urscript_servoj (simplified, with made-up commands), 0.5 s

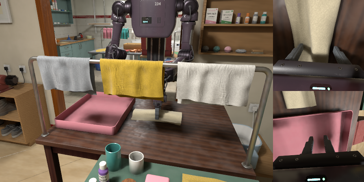R joints -3 14 -15 109 -40 -80 -32, 456 -140 142, 34 0 -94, 94 0 34, 29. L joints 0 1 -20 83 -10 -82 -60, 421 94 16, 0 0 -100, -100 0 0, 88. Torso joints 890. Base. Camera 1380 200 510, -91 -22 -35, -24 97 0
right: servoj([-0.0589, 0.2368, -0.2633, 1.9044, -0.6911, -1.4037, -0.5512])
right: rq_move(187)
left: servoj([0.0037, 0.0246, -0.3465, 1.4493, -0.1789, -1.4391, -1.0460])
left: rq_move(52)
set_torso([0.890])
set_base([0.000, 0.000, 0.0000])

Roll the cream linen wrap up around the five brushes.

left: servoj([0.0044, 0.0255, -0.3491, 1.4397, -0.1778, -1.4305, -1.0447])
left: rq_move(68)
